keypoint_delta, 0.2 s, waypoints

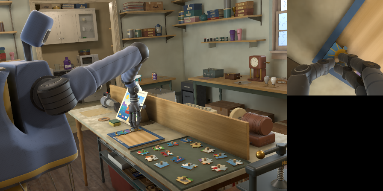R -100 617 2004, -1 100 -2, -48 -2 -88, 0, tips 0 -11 176, 15 16 178, -15 7 177. Base. Camera 656, -2 20 98, 100 8 0

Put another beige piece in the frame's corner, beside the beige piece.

R501489499509501518489500482t500488501i500508500m500510500 B500500500
